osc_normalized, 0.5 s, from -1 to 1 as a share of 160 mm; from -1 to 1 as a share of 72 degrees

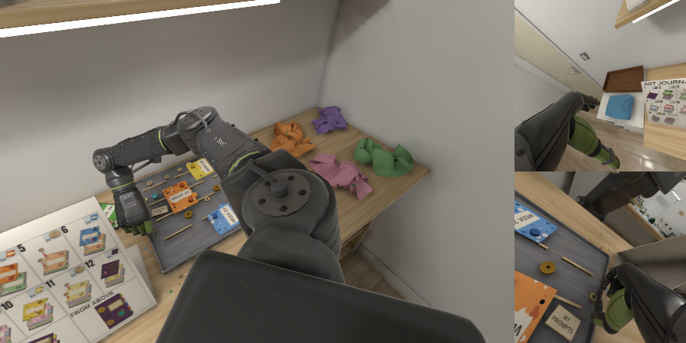R 445 -347 30, 0 -1 -100, -69 72 -1, 10, tips 18 29 106, 18 64 108, 7 43 74, -10 40 66, -21 39 59. L 498 222 524, 0 0 -100, -100 0 0, 96, tips 15 12 123, 21 -106 124, 4 -106 125, -13 -107 122, -28 -104 102. Base. Head -75 45. Camera 45 -79 622, 18 -69 -70, -97 -26 0

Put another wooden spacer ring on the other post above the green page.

[-0.016, 0.001, -0.026, -0.001, 0.001, 0.019, 0.80, 0.000, 0.000, 0.000, 0.000, 0.000, 0.000, 0.000, 0.000, 0.000, 0.000, 0.000, 0.000, 0.000, 0.000, 0.000, 0.000, 0.000, 0.000, 0.000, 0.000, 0.000, -1.00, 0.000, 0.000, 0.000, 0.000, 0.000, 0.000, 0.000, 0.000, 0.000, 0.000, 0.000, 0.000, 0.000, 0.000, 0.000, 0.000, 0.000, 0.000, 0.000, 0.000]
